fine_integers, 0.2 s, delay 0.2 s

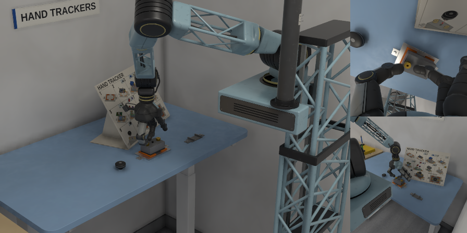R 553 181 910, 0 0 -100, 35 -94 0, 21, tips 0 -23 158, 30 125 157, 0 21 160, -30 124 157. Base. Camera -758 1565 1791, 60 -71 -38, -77 -64 0
55279,18082,91000,30920,5558,33,2058,0,-2286,15776,3034,12457,15677,0,2102,16035,-3034,12438,15689,0,0,0

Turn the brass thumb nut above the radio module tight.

55295,18117,90785,28392,13452,16,2078,0,-2269,15782,3034,12413,15721,0,2115,16027,-3034,12447,15679,-1,-1,0
